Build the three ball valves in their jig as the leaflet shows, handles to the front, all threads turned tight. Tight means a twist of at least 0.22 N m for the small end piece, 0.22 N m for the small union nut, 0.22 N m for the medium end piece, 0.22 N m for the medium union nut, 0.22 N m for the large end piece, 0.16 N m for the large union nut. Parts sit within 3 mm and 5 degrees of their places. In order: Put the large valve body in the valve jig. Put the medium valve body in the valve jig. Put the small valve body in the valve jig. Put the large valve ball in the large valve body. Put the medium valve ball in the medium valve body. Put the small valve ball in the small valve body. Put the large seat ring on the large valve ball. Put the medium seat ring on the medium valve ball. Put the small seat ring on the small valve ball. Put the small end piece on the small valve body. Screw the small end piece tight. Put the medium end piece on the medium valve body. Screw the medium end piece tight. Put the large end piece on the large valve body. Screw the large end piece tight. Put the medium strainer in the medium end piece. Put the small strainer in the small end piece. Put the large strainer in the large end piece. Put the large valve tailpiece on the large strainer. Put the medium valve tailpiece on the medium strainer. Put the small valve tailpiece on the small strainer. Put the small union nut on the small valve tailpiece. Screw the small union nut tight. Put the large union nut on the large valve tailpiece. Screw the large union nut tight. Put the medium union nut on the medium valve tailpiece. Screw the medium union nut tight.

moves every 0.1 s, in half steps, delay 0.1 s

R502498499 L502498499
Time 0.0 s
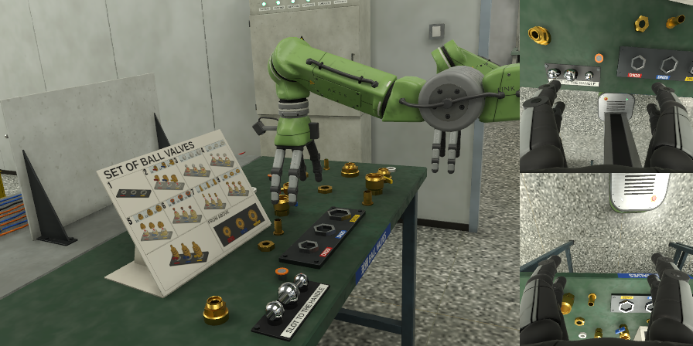C517 R615596546500600500456500410126t518426647i518574647m482574647r482426647e672560500 L516586484500600500544500590126t518574647i518426647m482426647r482574647e580539443

R502494499 L502492499
R500480498e498482501 L502478499e498480501
R500464498e498466501 L502464499e498466501
R502456499e498458501 L502456499e498458501
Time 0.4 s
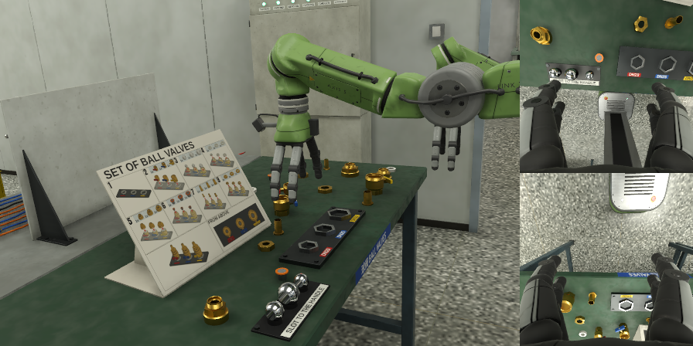C517 R615593546500600500456500410126t518426647i518574647m482574647r482426647e672558500 L516583484500600500544500590126t518574647i518426647m482426647r482574647e579538443

R502460499e500462502 L503460497e498460501
R502472499e498472501 L502472499e498468500
hold
hold
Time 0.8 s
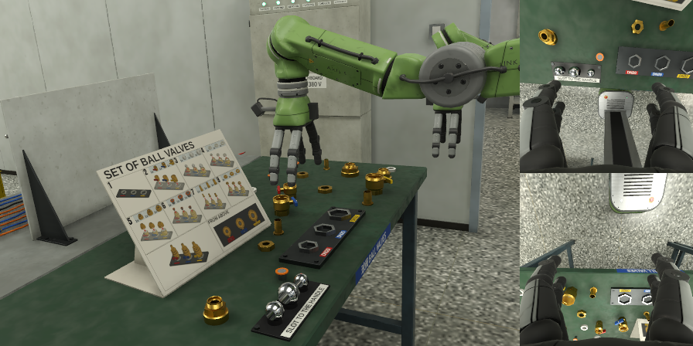C517 R615587546500600500456500410126t518426647i518574647m482574647r482426647e672550500 L516576484500600500544500590126t518574647i518426647m482426647r482574647e580530443

hold
R500498498 L500496498
hold
R495500503t500504500i500496500m500496500r500504500 L503496488500498500500
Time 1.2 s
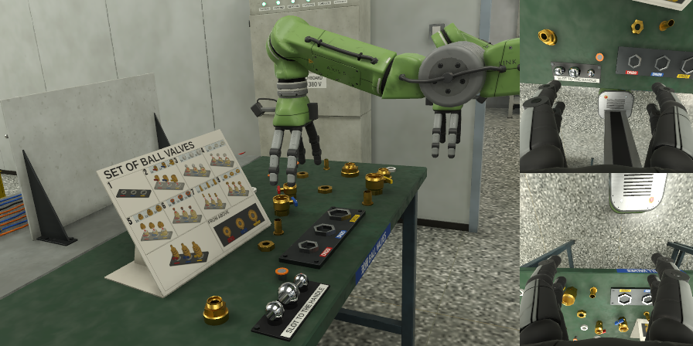C517 R615587546500600500456500410126t518426647i518574647m482574647r482426647e672550500 L516576484500600500544500590126t518574647i518426647m482426647r482574647e580529443

R481508520t500510500i500490500m500490500r500510500e477498517 L509496465500492500500
R470522530t500512500i500488500m500488500r500512500e471498524 L512494437500486500500
R474540522t500510500i500489500m500489500r500511500e477512519 L515494407500476500500
R484544513t500507500i500489500m500489500r500511500e487522509 L521496386500466500500
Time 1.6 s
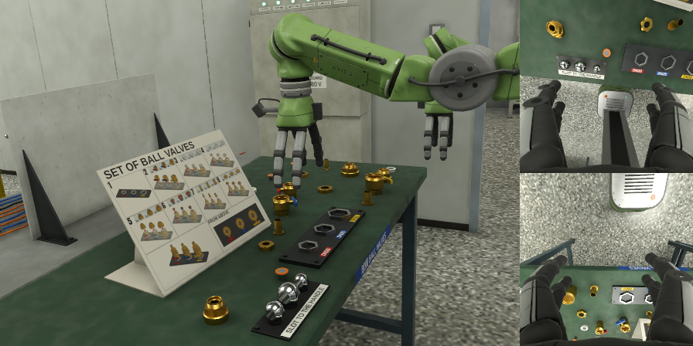C517 R611590550500600500456500410110t518437647i518563647m482563647r482437647e668550503 L517575475500600500537500593126t518574647i518426647m482426647r482574647e582531439

R495526505t500506500i500489500m500489500r500511500e495514503 L522496373500460500500
Rt500505500i500489500m500489500r500511500 L523496370500456500500
Rt500506500i500489500m500489500r500511500 L523500370499452498500
R502500499500502500500t500507500i500489500m500489500r500511500 L523506370499450498500
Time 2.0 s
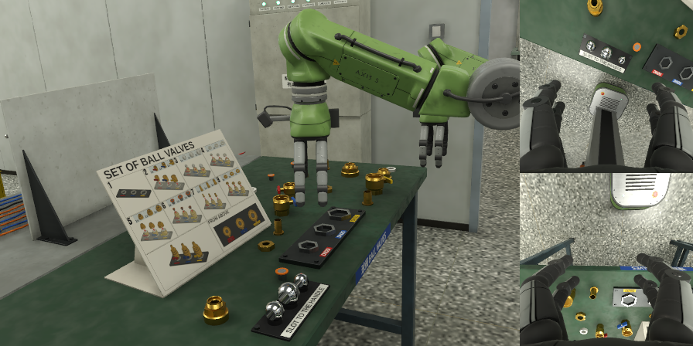C517 R609595552500600500456500410090t518445647i518550647m482550647r482450647e667552504 L521575449499600501508499600126t518574647i518426647m482426647r482574647e590536425

Rt500508500i500489500m500489500r500511500 L522508373499450498500
Rt500509500i500496500m500496500r500504500 L522512373499452498500
Rt500509500i500496500m500496500r500504500 L522516373498454500500
Rt500509500 L522520373498456500500
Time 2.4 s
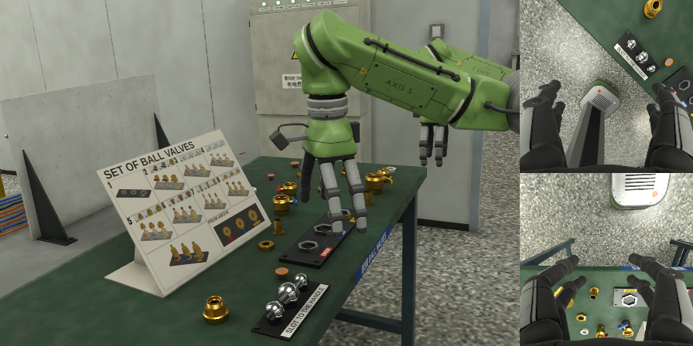C517 R609595552500600500455500411070t518454647i518540647m482540647r482460647e667552505 L525577422500600501473499596126t518574647i518426647m482426647r482574647e597539414

Rt500501500i500491499m500491499r500509499 L521526377498460500500
R502498499t500500499i500499500m500499500r500501500 L519530393498466500500
Rt500503499i500496499m500496499r500504499 L516530420498478500500
Rt500503500i500503500m500503500r500497500 L511522449498486500500
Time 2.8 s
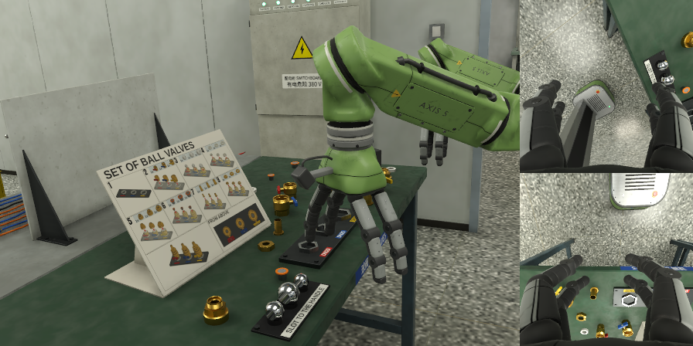C517 R609595551500600500455500411061t518458647i518536647m482536647r482464647e667552505 L529583399499600501448499586126t518574647i518426647m482426647r482574647e602543407

Rt500503500 L506510477
hold
hold
hold
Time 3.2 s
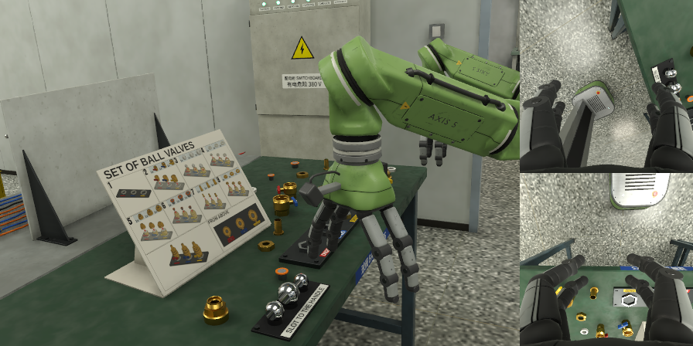C517 R609595552500600500455500411060t518462646i518538647m482538647r482462647e667552505 L530585394500600500445499583126t518574647i518426647m482426647r482574647e603545405

hold
R504498499
R504498499 L502498499
hold
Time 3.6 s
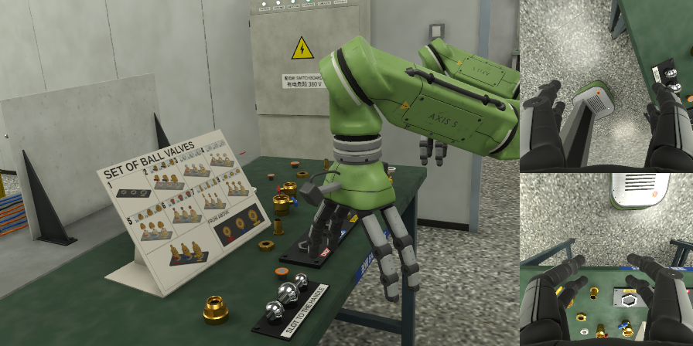C517 R609595551500600500455500410060t518462646i518538647m482538647r482462647e667552504 L530585394500600500445500584126t518574647i518426647m482426647r482574647e603545405

hold
L504498501
B504500500
B511500499
B521500498
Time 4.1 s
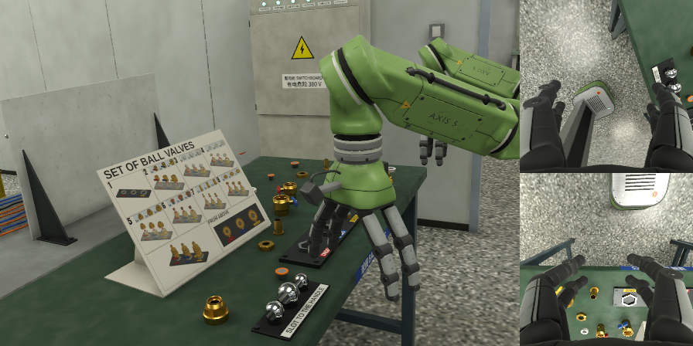C517 R609595552500600500455500411060t518462646i518538647m482538647r482462647e666552505 L530585394499600500445499584126t518574647i518426647m482426647r482574647e603545405

B531500498
B540500497
R493504504 B546500497
B551500496
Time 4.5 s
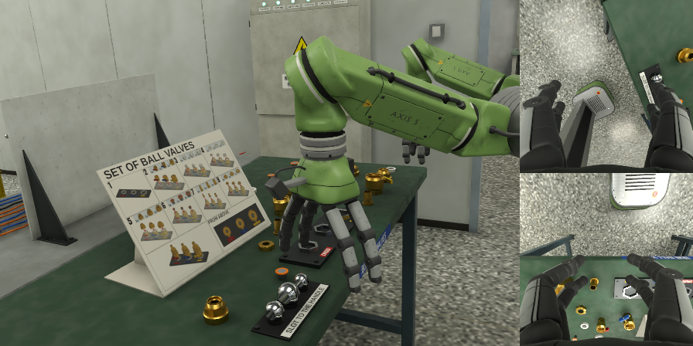C517 R598595558500600500455500411060t518462646i518538647m482538647r482462647e656552510 L517584401499600500446499584126t518574647i518426647m482426647r482574647e592545411

B554501496
B556501496
B555500496
B554500496
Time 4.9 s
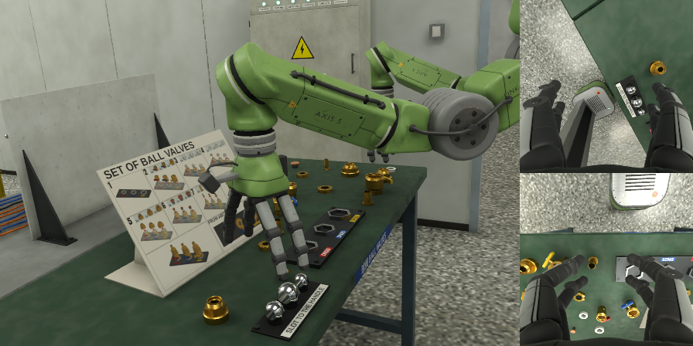C517 R577595569500600500454500411060t518462646i518538647m482538647r482462647e637552520 L495585413500600500447500585126t518574647i518426647m482426647r482574647e571545422

B550500496
B545500497
L504498499500500500500 B538500497
B530500498
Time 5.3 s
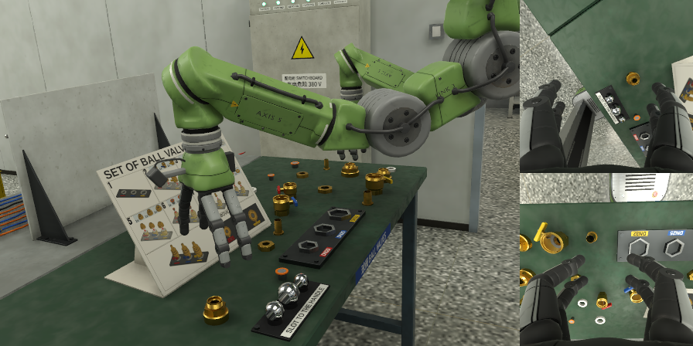C517 R560595580501600500453500412060t518462646i518538647m482538647r482462647e618552530 L476585425500600500448500585126t518574647i518426647m482426647r482574647e552545433

B521500498
B511500499
hold
hold
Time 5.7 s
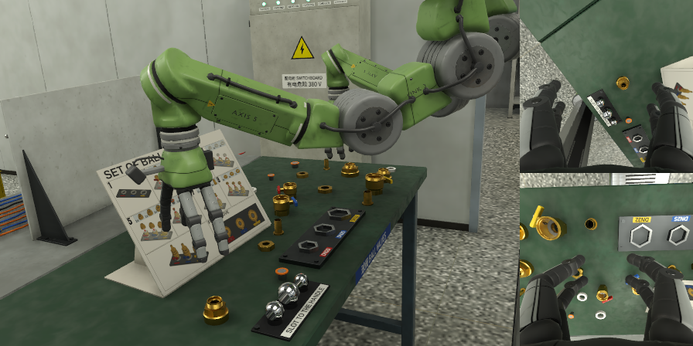C517 R554595584500600500452500412060t518462646i518538647m482538647r482462647e610552534 L469585429500600500448500585126t518574647i518426647m482426647r482574647e543545437

hold
L500498500
hold
hold
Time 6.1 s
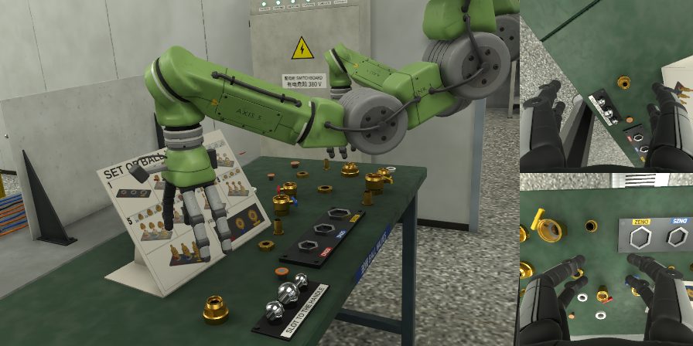C517 R555595583500600500452500412060t518462646i518538647m482538647r482462647e610552534 L470584428500600500448500585126t518574647i518426647m482426647r482574647e543545437

hold
hold
hold
R521494514500492500500
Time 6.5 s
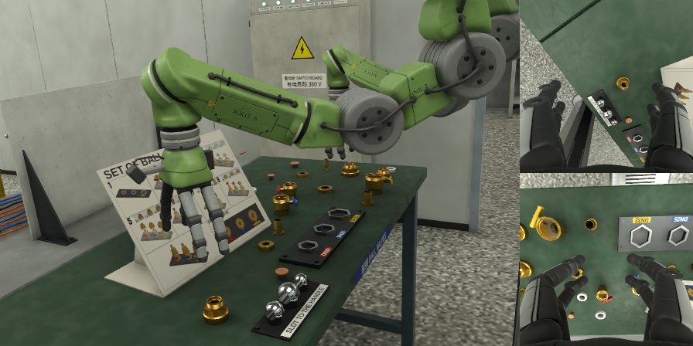C517 R554595583500600500452500412060t518462646i518538647m482538647r482462647e610552534 L469585429500600500448500585126t518574647i518426647m482426647r482574647e542545437

R538492530500480500500
R558498548500462500500
R575508562500446500500
R584524569500436500500
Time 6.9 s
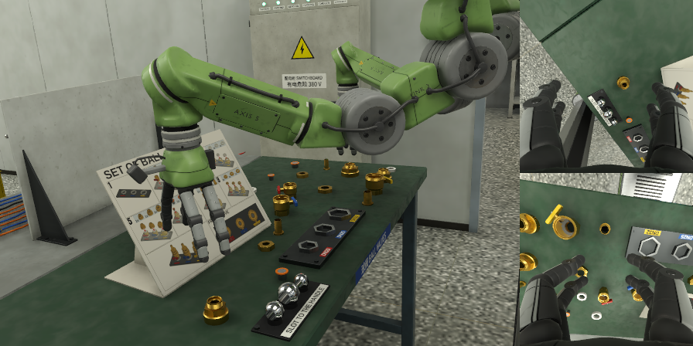C517 R563594591500600500471500404060t518462646i518538647m482538647r482462647e611551534 L469585428500600500448500585126t518574647i518426647m482426647r482574647e542545437

R582542568500430500500
R572560557502432500500
R558570548502440500500
R540566531502456499500
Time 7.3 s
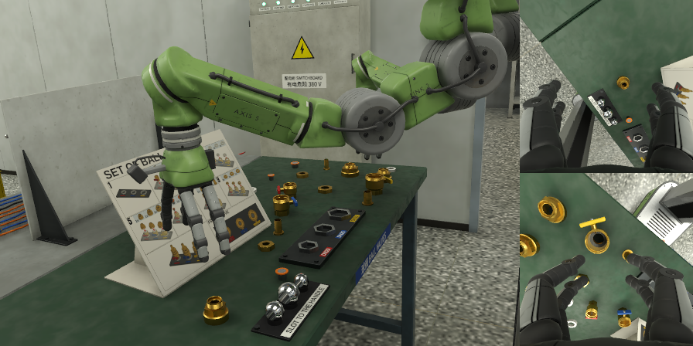C517 R579605604500600499519499402060t518462646i518538647m482538647r482462647e613551536 L469585428500600500448500585126t518574647i518426647m482426647r482574647e542545437

R522550518502472499500
R511526507502486500500
hold
R502500499
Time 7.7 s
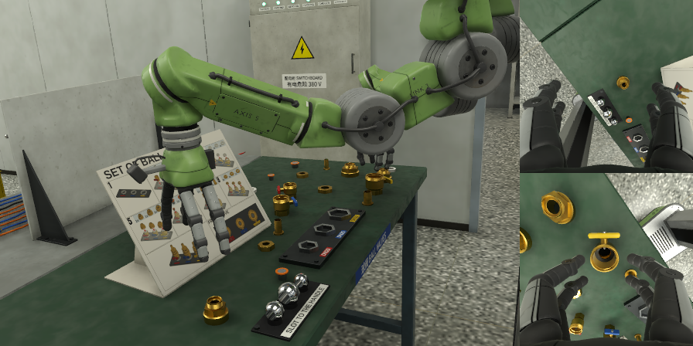C517 R583613607500600499537499407060t518462646i518538647m482538647r482462647e613554537 L469585429500600500448500585126t518574647i518426647m482426647r482574647e542545437

hold
R502502500t500503500i500497500m500497500r500503500
R501516502502502500500t500505499i500493499m500493499r500507499
R501532502t500502500i500498500m500498500r500502500
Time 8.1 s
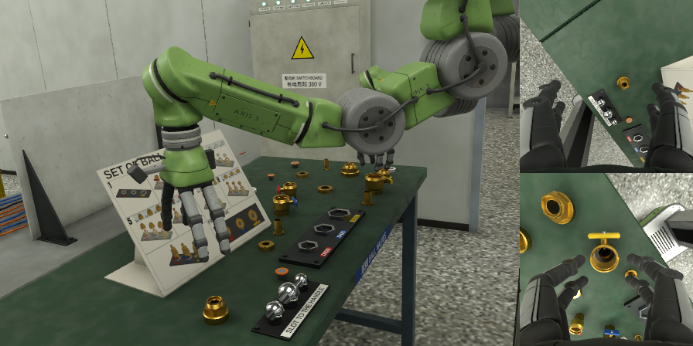C517 R583614607500600500536500407058t518463646i518537647m482537647r482463647e613554537 L469585428500600500448500585126t518574647i518426647m482426647r482574647e542545437

R501544502500502500500t500505499i500492499m500492499r500508499
R501548502500502500500t500499501i500501501m500501501r500499501
R502542500
R502530499
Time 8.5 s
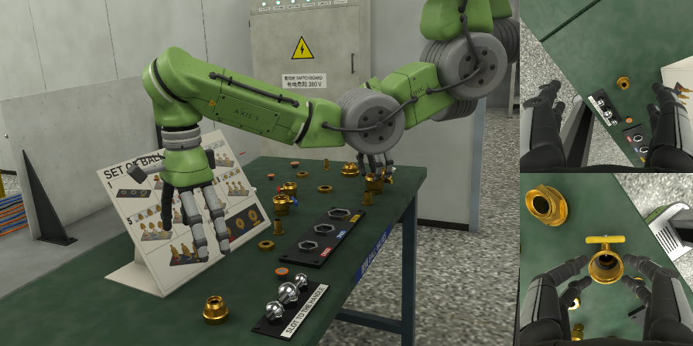C517 R583623608500600500535500406050t518466646i518532646m482532646r482468646e613556537 L469585429500600500448500585126t518574647i518426647m482426647r482574647e542545437

R502514499i500502500m500502500r500498500
hold
hold
hold
Rt500503500i500497500m500497500r500503500
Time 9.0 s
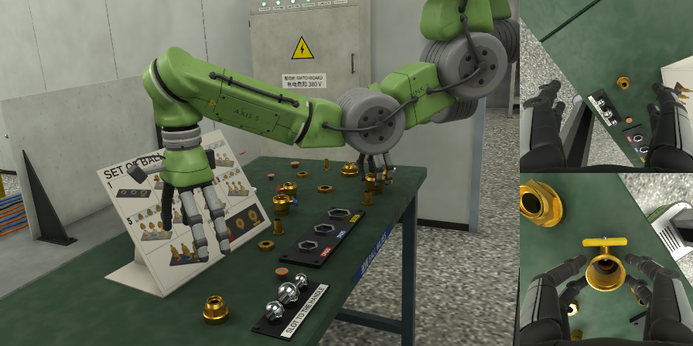C517 R583626608500600500535500406054t518465647i518535647m482535647r482465647e613557537 L469585428500600500448500585126t518574647i518426647m482426647r482574647e542545437

Rt500509500i500491500m500491500r500509500
Rt500502500i500498500m500498500r500502500
Rt500507498i500490498m500490498r500510498
Rt500501500i500496500m500496500r500501500
Rt500501500i500495500m500495500
Rt500504499i500495499m500495499r500506499
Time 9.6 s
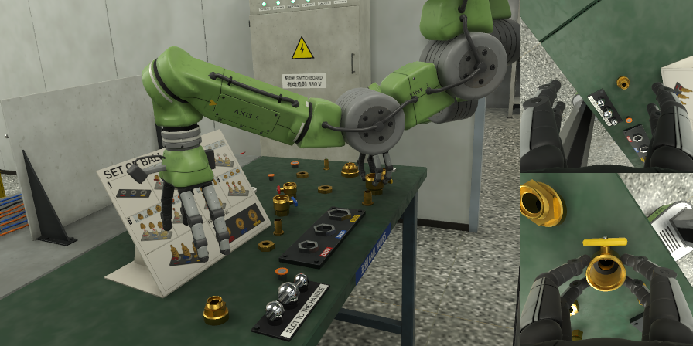C517 R583626608500600500535500406042t518470647i518528647m482528647r482470647e613557537 L469585428500600500448500585126t518574647i518426647m482426647r482574647e542545437

Rt500510497i500488496m500488496r500515496
Rt500515496i500481494m500481494r500523493
hold
Rr500520494
R502494499i500481494
R502486499m500481494
R498474500500502500500
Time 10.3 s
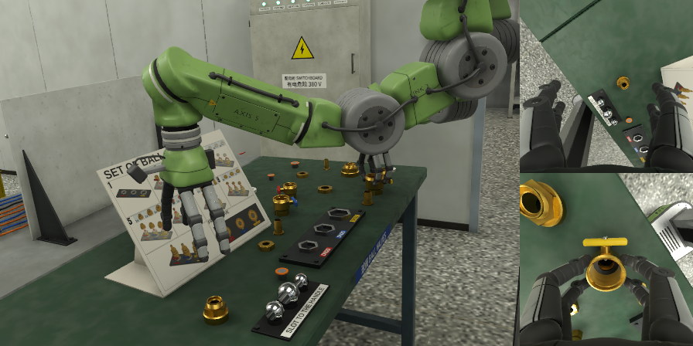C517 R583626608500600500535500406038t519472646i518527646m482527646r482473646e613557537 L469585429500600500448500585126t518574647i518426647m482426647r482574647e542545437

R483454496500508500500
R465436483500518500500
R440430458500530500500
R420438432500540500500
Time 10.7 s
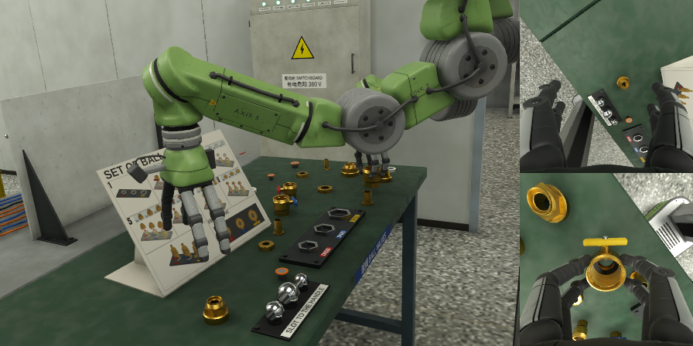C517 R580618607500600500529500404038t519472646i518527646m482526646r482473646e613556537 L469585429500600500448500585126t518574647i518426647m482426647r482574647e542545437

R410456414500548500500
R409474401500554500500
R418494391498556500500
R427508387498554501500
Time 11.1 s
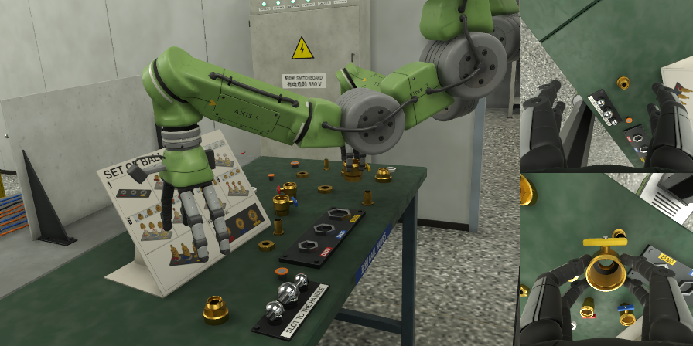C517 R561609590501600501495501400038t519472646i518527646m482526646r482473646e613555533 L469585428500600500448500585126t518574647i518426647m482426647r482574647e542545437

R442524384498550501500
R458536388500544502500
R480538408500532502500
R497532437498520501500
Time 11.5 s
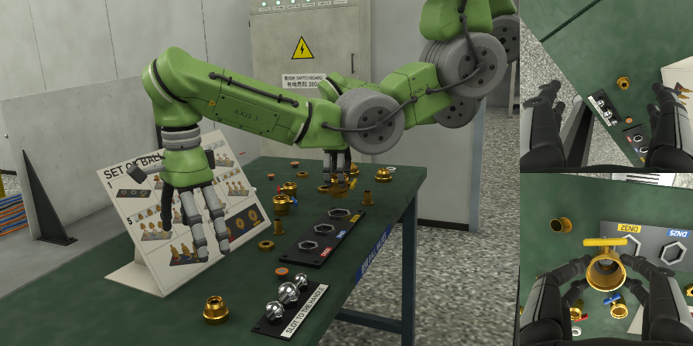C517 R548613566501600501460501408038t519472646i518527646m482526646r482473646e615559529 L469585428500600500448500585126t518574647i518426647m482426647r482574647e542545437

R504520468498510501500
R505506489
R502498499
hold
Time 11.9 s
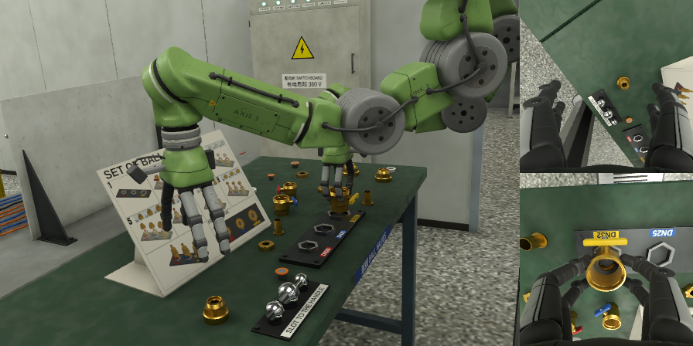C517 R547618558500600501451501413038t519472646i518527646m482526646r482473646e618561527 L469585428500600500448500585126t518574647i518426647m482426647r482574647e542545437

hold
hold
R502498499
R500502498500498500500
R500506498
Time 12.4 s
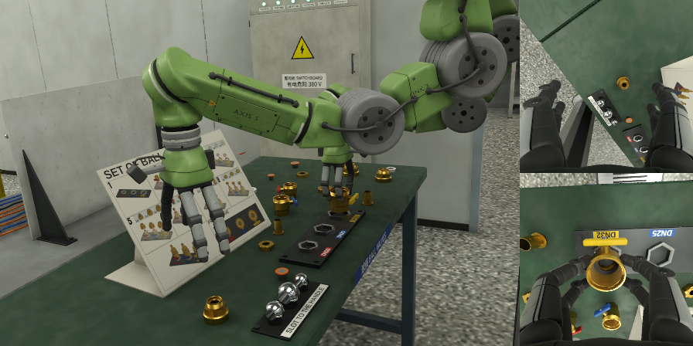C517 R547618558500600500451500413038t519472646i518527646m482526646r482473646e618561527 L469585428500600500448500585126t518574647i518426647m482426647r482574647e542545437

R500508500
R502508500
R502508500
R502508500
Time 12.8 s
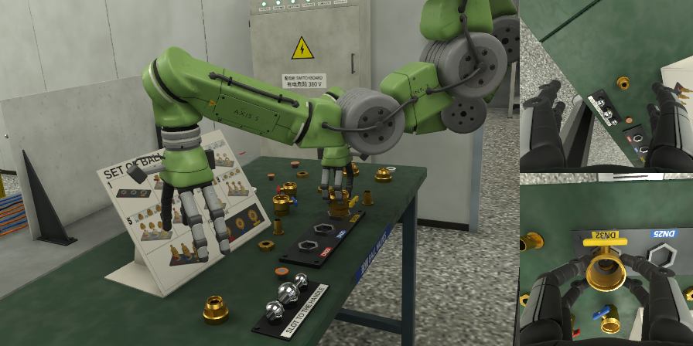C517 R547621558500600500452500412038t519472646i518527646m482526646r482473646e618561528 L469585428500600500448500585126t518574647i518426647m482426647r482574647e542545437

R502506500
R502506499
R502508499
R502506500
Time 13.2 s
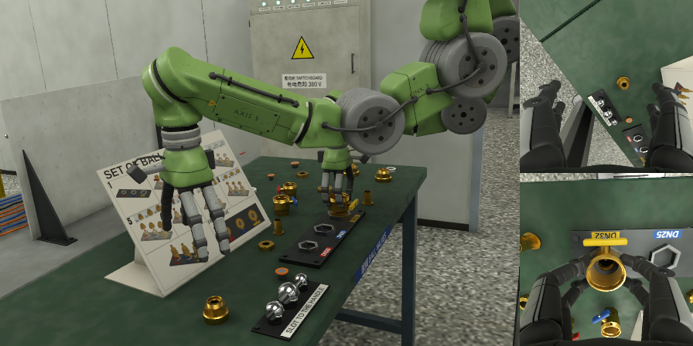C517 R547623558500600500452500412038t519472646i518527646m482526646r482473646e618562527 L469585428500600500448500585126t518574647i518426647m482426647r482574647e542545437

hold
hold
hold
R502496500
hold
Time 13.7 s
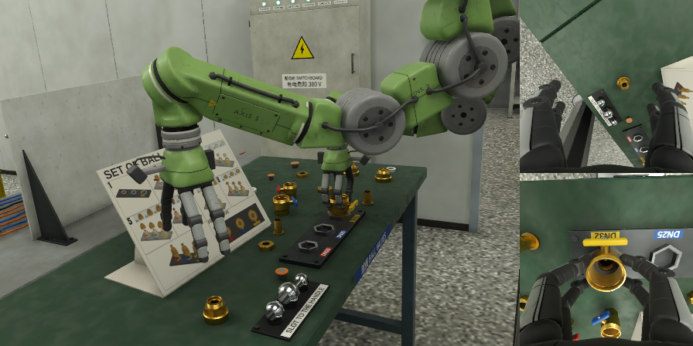C517 R547623558500600500452500412038t519472646i518527646m482526646r482473646e618562528 L469585428500600500448500585126t518574647i518426647m482426647r482574647e542545437

R502498500
hold
R502496499
hold
L502498500
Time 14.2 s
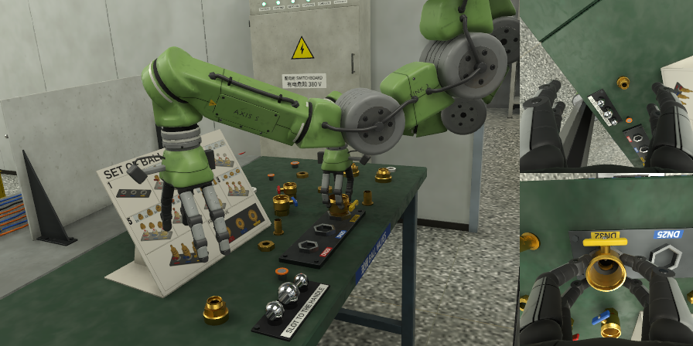C517 R547623558500600500452500412038t519472646i518527646m482526646r482472646e618562528 L469585428500600500448500585126t518574647i518426647m482426647r482574647e542545437

hold
R502500500t499509497i501487496m501487496r501514496
R502502500t500503499i500496499m500496499r500504499
R502504500t500499500i500501500m500501500r500499500
Rt500499500i500501500m500501500r500499500
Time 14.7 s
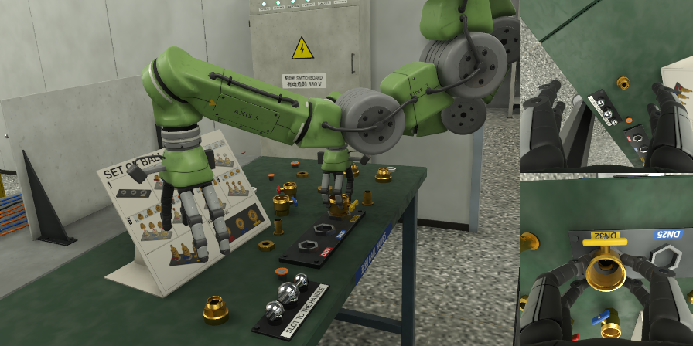C517 R547623558500600500452500412040t519472646i518527646m482527646r482472646e618562528 L469585428500600500448500585126t518574647i518426647m482426647r482574647e542544437

Rt500498500i500502500m500502500r500498500
Rt500498500i500502500m500502500r500498500
Rt500495500i500506500m500506500r500495500 L502498500
Rt500495500i500506500m500506500r500495500
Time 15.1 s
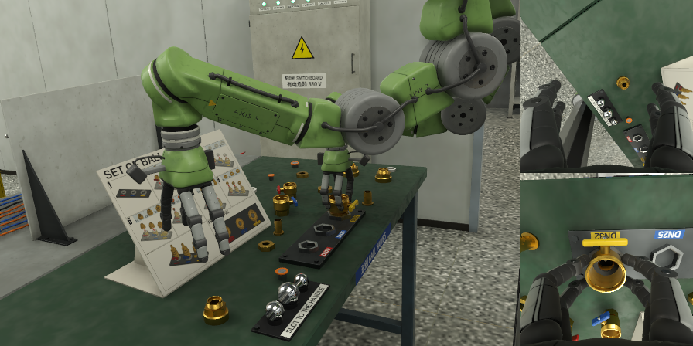C517 R547624558501600500452500412045t519469646i518530646m482529646r482469646e618562528 L469585428500600500448500585126t518574647i518426647m482426647r482574647e542545437

R504498499
hold
hold
hold
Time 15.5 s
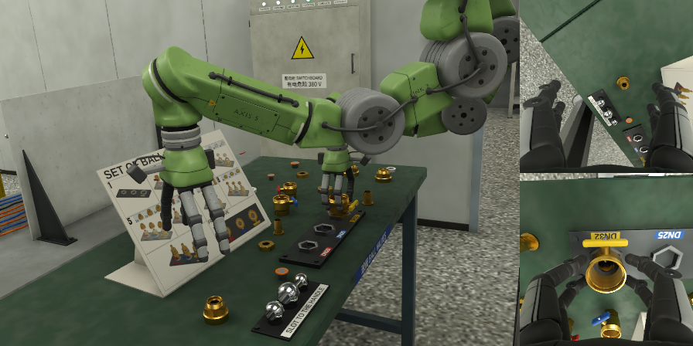C517 R547624558500600500452500412054t519465646i518535646m482535646r482465646e618562527 L469585428500600500448500585126t518574647i518426647m482426647r482574647e542544437

R502492500
R502472500
R495454503500498502500
R476446513500488502500
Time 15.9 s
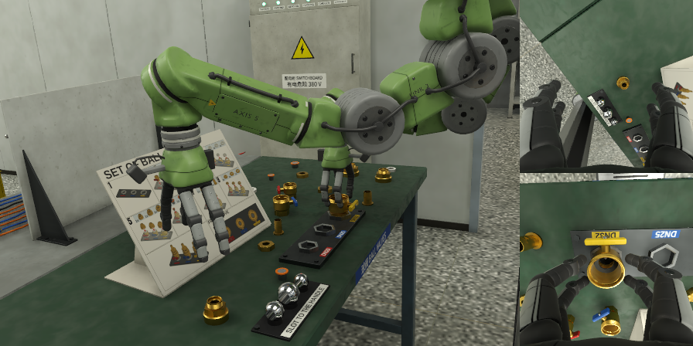C517 R547620558500600500452500412054t519465646i518535646m482535646r482465646e618562527 L469585428500600500448500585126t518574647i518426647m482426647r482574647e542544437

R448448526500472500500
R413460544499454498500
R384476558498442500500
R375496563500438500500
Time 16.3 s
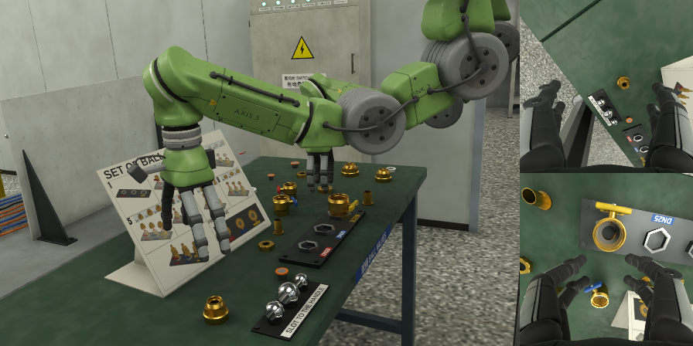C517 R533611565500600499476500403054t519465646i518535646m482535646r482465646e606559533 L469585428500600500448500585126t518574647i518426647m482426647r482574647e542544437

R382512559502440500500
R408522545501454502500
R441524529501472504500
R476514513501488504500
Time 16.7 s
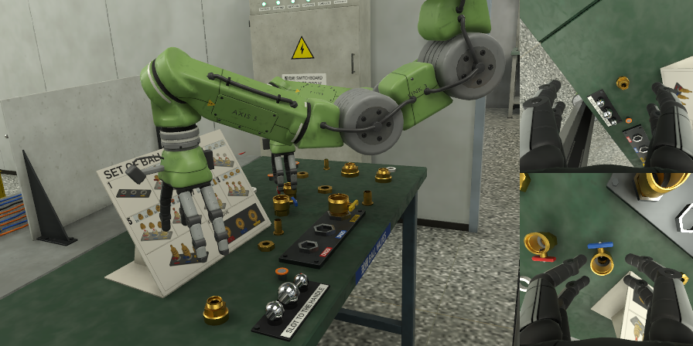C517 R510614576501600499513499401054t519465646i518535646m482535646r482465646e582552544 L469585429500600500448500585126t518574647i518426647m482426647r482574647e542545437

R497504503
hold
hold
R500500500500500500500
